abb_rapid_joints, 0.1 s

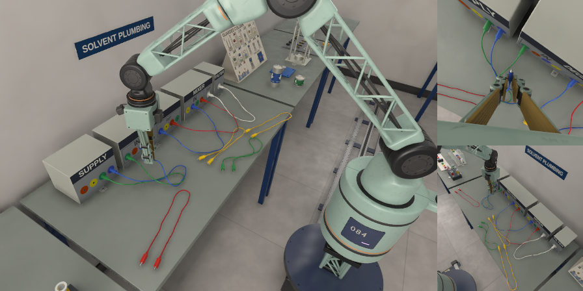R joints 65 43 85 1 52 0, 408 -786 917, 1 1 -100, -91 -42 -2, 12. Torso joints 41. Camera 959 -192 1651, -67 -37 -65, -52 85 5
MoveAbsJ [64.6,43.1,85.5,1.1,51.5,-0.2], vmax, fine, tool0;
g_MoveTo 12.1;
Set_torso [40.8];

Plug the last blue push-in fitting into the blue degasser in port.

MoveAbsJ [67.5,43.4,84.6,-0.1,52.2,13.7], vmax, fine, tool0;
g_MoveTo 0.4;
